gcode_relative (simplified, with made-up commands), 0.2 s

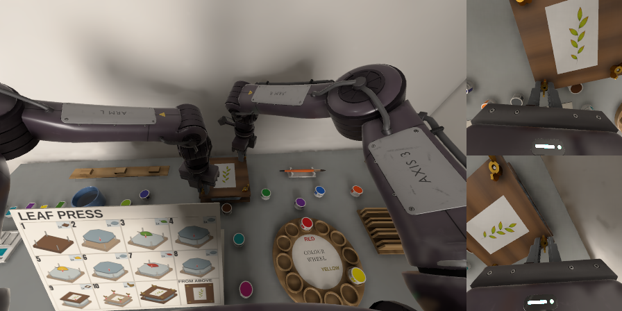R 609 -68 75, 0 1 -100, 90 -45 0, 14. L 465 78 74, 0 0 -100, -33 -94 0, 14. Base. Camera 136 -4 600, 67 -4 -74, -6 -100 0

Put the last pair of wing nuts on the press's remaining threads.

T1 G91 G1 X-0.4 Y0.5 Z-0.1 A1.0 B-0.7 C-6.0 S0.0
T2 G91 G1 X0.0 Y0.0 Z0.0 A0.2 B0.0 C-6.0 S0.1
